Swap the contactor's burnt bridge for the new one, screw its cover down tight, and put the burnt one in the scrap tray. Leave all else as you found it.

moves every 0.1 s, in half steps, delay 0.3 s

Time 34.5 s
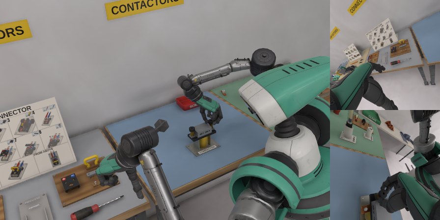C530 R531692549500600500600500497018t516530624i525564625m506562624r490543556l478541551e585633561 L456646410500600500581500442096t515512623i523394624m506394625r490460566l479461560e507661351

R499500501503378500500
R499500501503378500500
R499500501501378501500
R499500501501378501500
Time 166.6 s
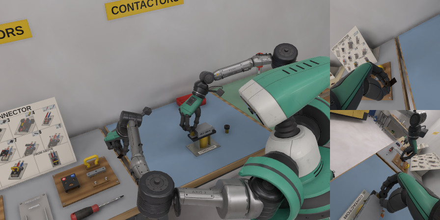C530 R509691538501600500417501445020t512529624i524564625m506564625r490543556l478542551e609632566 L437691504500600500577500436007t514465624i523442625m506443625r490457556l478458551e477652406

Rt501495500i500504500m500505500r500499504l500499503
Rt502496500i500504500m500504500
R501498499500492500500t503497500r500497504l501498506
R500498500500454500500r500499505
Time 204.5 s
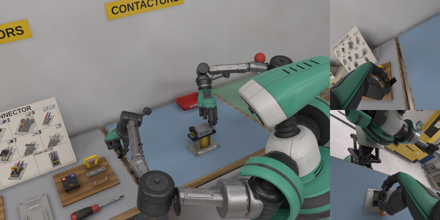C530 R531691549500600499519499402032t515523624i524570625m507571626r490540566l479539559e607647572 L437691504500600500577500436007t515465624i523441625m506443625r490457556l478458551e477651406

R500500500504380499500e445424450
R500498500504380499500e460414444
R500496500504380499500e479428453
R503498500503380500500e496440462
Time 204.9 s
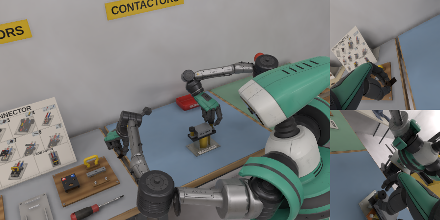C530 R531691549499600499585500447032t515523624i524570625m507571626r490540566l479539559e590643567 L437691504500600500577500436007t515465624i523441625m506443625r490457556l478458551e477651406

R501500501503382500500e513454476
R501498501503382500500
R500498500501382499500e541484508
R500498500500380500500 Lt501489497
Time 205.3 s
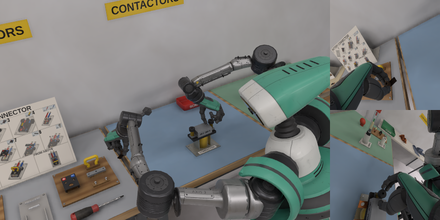C530 R531691549500600500596500526032t515523624i524570625m507571626r490540566l479539559e585629558 L437691504500600500577500436007t515465624i523441625m506443625r490457556l478458551e477651406

R501498501500380500500
R503498500500382500500
R501498501503382500500
R500498500503382500500e603558542
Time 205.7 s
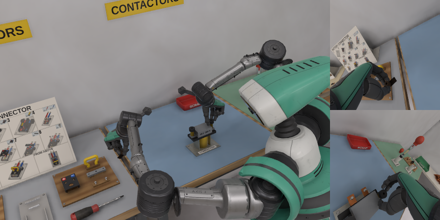C530 R531691549500600500546500589032t515523624i524570625m507571626r490540566l479539559e593624558 L437691504500600500577500436008t515465625i523441625m506443625r490457556l478458551e477651406

R500498500501382499500e608584545
R501500501500382500500
R503500503500382500500m500499500
R504502501500382500500t500505500i500495500m500494500
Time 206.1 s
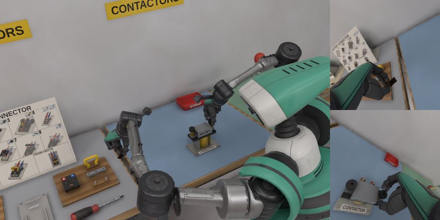C530 R531691549500600500466500594032t515523624i524570625m507571626r490540566l479539559e611631566 L437691504500600500577500436008t515465625i523441625m506443625r490457556l478458551e477651406

R501504501500384500500
R500502503499410501500i500495500m500494500
R500502503499452501500t500504500i500495500m500499499
R500500500i500496500
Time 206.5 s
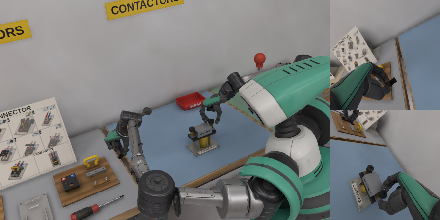C530 R531691549501600501408501540027t515526624i524568625m507567626r490540566l479539559e631648570 L437691504500600500577500436008t515465625i523441625m506443625r490457556l478458551e477651406

Rt500501499i500499499m500497499
Rt501506498i499497499m499494499r500500499l500501499
R500500500500508500500t501508498r500500497l501500497
R501500499500542500500t501509498i499496499m500495498l501500497e490478498
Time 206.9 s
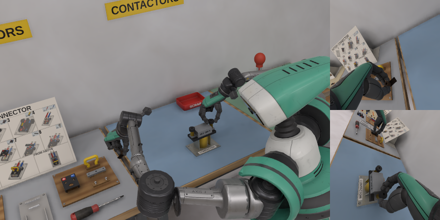C530 R531691549500600501400500510022t515528624i524564626m507565625r490540566l479539559e636653570 L437691504500600500577500436008t515465625i523441625m506443625r490457556l478458551e477651406

R501500499499582499500r500500497l501500497
R500500497499608501500t501509498i499495499m500495499r500500497l500500497
R500500497499616501500t502510498i499494498m500493498r500500497
R499500499500618500500t502511497i499493498m500492497r500500497l500500498e395428493
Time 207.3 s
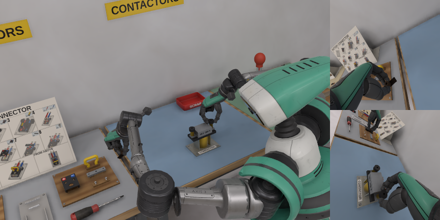C530 R531691549500600500404500527019t514529624i524564625m506564625r490540563l479539557e636652570 L437691504500600500577500436008t515465625i523441625m506443625r490457556l478458551e477651406

R499500499500618500500t503512497r500501497l500501498
R500500497501618499500
R500500497500618500500r500501498l500501499e387458470
R500500497499618499500l500501499e400452458
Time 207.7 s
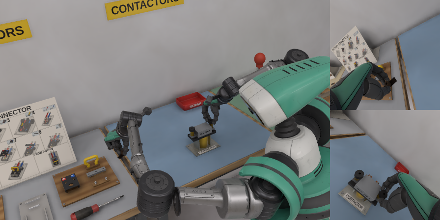C530 R531691549500600499451501587018t514530624i524563625m507563625r490540559l479539554e621641570 L437691504500600500577500436008t515465625i523441625m506443625r490457556l478458551e477651406

R500502497499618499500e414448449
R500500497499618499500r499501499l500501499e424458451
R500500497499618499500
R500502497499618499500e451504481
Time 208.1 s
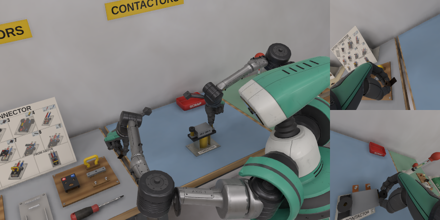C530 R531691550499600500520500598018t514530624i524563625m507563625r490541557l479540552e600630564 L437691504500600500577500436008t515465625i523441625m506443625r490457556l478458551e477651406

R500502497499616499500m499493498r500501499
R500500497500616500500
R501500499499616501500e496512507
R501500499499616501500
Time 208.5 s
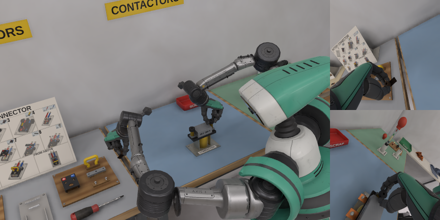C530 R531691550500600500590500544018t515530624i524563625m507563625r490542556l478541551e587626557 L437691504500600500577500436008t515465625i523441625m506443625r490457556l478458551e477651406

R501500499499616501500
R501500499499616501500
R501500499499616501500t500513496m500495498e559520535
R503500497499616501500e577532542
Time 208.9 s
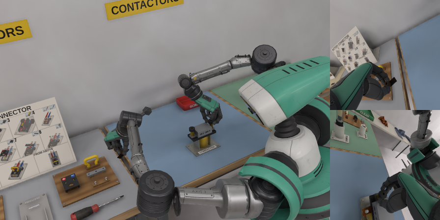C530 R531691549500600501594500466018t516529624i524563625m506562625r490543556l478541551e585628558 L437690504500600500577500436008t515465625i523441625m506443625r490457556l478458551e477651406

R503500497499618501500e591544545
R501500499499618501500e604550541 Lt500489496i500507498
R503498500499616501500
R503498500500616503500e610542518
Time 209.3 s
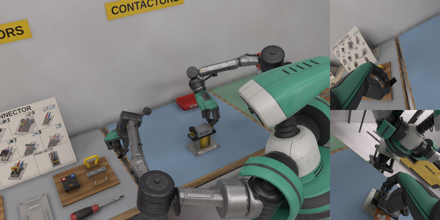C530 R531691549500600501541500409018t515528624i524562625m506561625r490543556l478541551e596632564 L437691504500600500577500436008t515465625i523441625m506443625r490457556l478458551e477651406

R501500499501616501500e607546510
R501500499499618501500e600550503
R503498500500614503500t503511498i499496499m500496499
R501498499500588503500t501504499i500499499m500498499e561530494 Lt503489497i498506498m499506497
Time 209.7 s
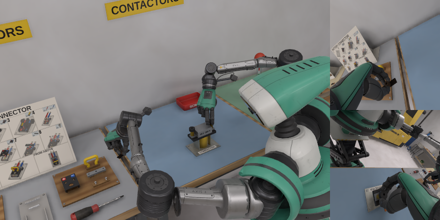C530 R531692549501600500472501404018t513529624i524562625m506562625r490543556l478541551e616641570 L437691504500600500577500436007t514465624i524442625m507443626r490457556l478458551e477651406

R501498499501558501500t500499500i500500499m500499500
R500498500501528501500t500498500i500501500m500500499
Rt501498500i500502501m500501500
Rt501498500i500502500m500502499
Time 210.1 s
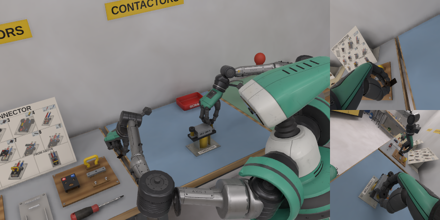C530 R531692549500600499412500452019t512528624i524562625m506563626r490543556l478541551e633648570 L437690504500600500577500436007t514465624i524442625m506443626r490457556l478458551e477651406

Rt501495500i500505500m500506500r500500501l500500501
Rt501497500i500505500m500506500r500500503l500500503
R501500499t501498500i500504500r500499503l500499503
R501500499501480499500t501500500i500502500r500498506l501498505e489508506
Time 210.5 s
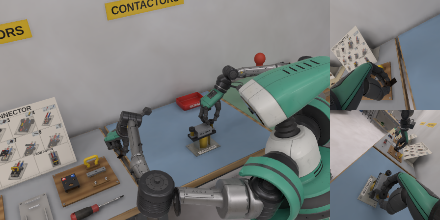C530 R531691549500600500409500459024t513526624i524565625m506565625r490543556l478541551e635650570 L437691504500600500577500436007t514465624i524441625m506444625r490457556l478458551e477651406

R501500499501438499500r500498505l500499503
R500498500500400497500r500500504l500500503
R497496500499382499500r500500502l500500502
R499496499500380500500r500500502
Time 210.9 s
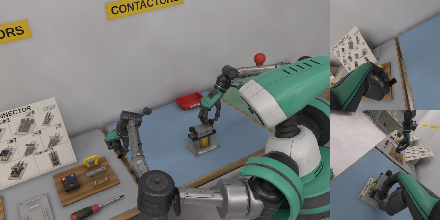C530 R531691549500600501413500451032t514523624i524570625m506571625r490541562l478540556e634650570 L437691504500600500577500436007t514465624i524441625m506444625r490457556l478458551e477651406

R500498497500380500500l501500501
R500500497500380500500r500500501l501500501e391480492
R499500499500380500500r500500501
R500500500501380499500l500499501
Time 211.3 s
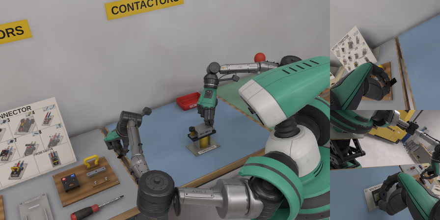C530 R531691549500600501473501404032t514523624i524570625m506571625r490541565l478540558e619648572 L437691504500600500577500436007t515465624i524441625m506444625r490457556l478458551e477651406

R500500500501380499500e413486476
R500500500503380500500e423466466
R501498499504380499500e440430453
R501498499504380499500e457414444 Lt502490497i499508497
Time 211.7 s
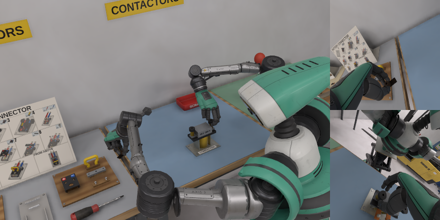C530 R531691549500600499553500415032t514523624i524570625m506571625r490540566l479539559e598646570 L437691504500600500577500436007t515465624i524441625m506444625r490457556l478458551e477651406

R500498500504380499500e474424450
R500500500503382500500e492440460
R501498501503380500500e510452473
R503500503501380499500
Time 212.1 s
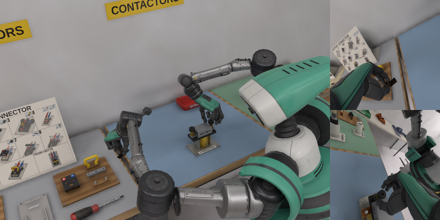C530 R531691549500600499598500481032t514523624i524570625m506571625r490540566l478539560e586635562 L437691504500600500577500436007t515465624i524442625m506444625r490457556l478458551e477651406

R501498501501380499500e540482506
R500498500500382500500
R501498499501382501500
R501500499500382500500
